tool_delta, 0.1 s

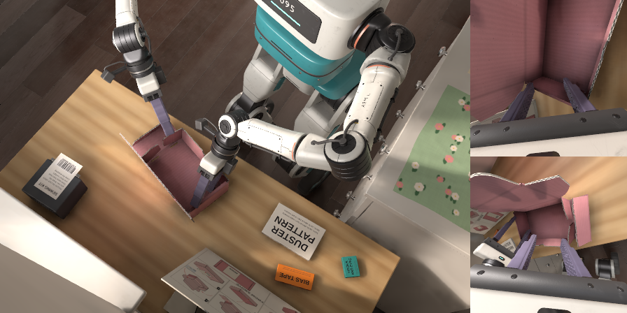R -156 1182 592, 28 85 -44, -27 51 82, 56. L -58 1278 425, -32 85 -42, 46 52 72, 68. Base. Camera 1338, 2 92 39, 100 -2 0

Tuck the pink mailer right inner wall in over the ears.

R508502496511491473516 L496509514494499500499 B500500500
